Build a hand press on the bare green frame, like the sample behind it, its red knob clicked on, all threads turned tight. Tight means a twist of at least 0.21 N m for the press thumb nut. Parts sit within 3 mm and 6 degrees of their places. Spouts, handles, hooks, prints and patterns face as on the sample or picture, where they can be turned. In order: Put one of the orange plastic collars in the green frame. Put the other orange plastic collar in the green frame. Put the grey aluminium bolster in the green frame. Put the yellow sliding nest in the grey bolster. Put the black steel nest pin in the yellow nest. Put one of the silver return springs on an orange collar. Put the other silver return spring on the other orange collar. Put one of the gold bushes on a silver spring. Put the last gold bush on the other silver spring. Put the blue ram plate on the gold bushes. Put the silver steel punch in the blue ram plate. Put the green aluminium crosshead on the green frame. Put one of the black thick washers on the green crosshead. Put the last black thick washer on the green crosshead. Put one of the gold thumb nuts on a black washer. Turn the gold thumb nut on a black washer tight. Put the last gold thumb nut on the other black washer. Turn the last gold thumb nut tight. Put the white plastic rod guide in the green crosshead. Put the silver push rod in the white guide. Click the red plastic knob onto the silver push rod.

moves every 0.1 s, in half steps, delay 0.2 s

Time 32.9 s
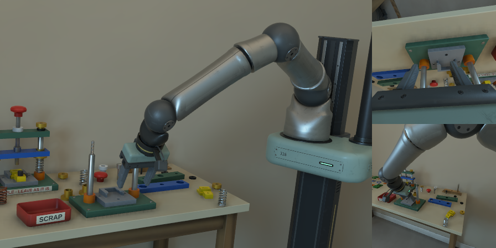C511 R482607583474587542415500448065e567505592

R563462557499510498500
R559476563498510499500
R557492565498512499500
R562512568499512498500
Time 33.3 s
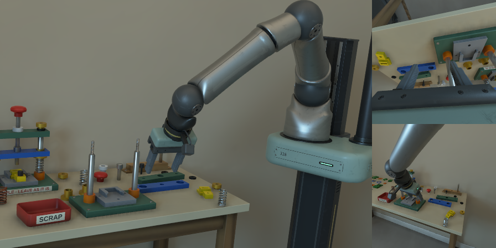C511 R497598593478588542411500453065e578490596

R565526569499512498500
R564538566498514499500
R561546564497514497500
R560550560497512497500
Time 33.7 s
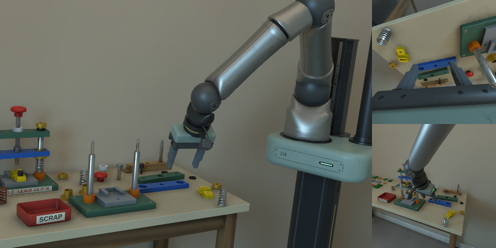C511 R511602608482589542408500462065e583485599

R554550554498512499500
R546546546498510501500
R535538536498508499500
R526526526499506498500
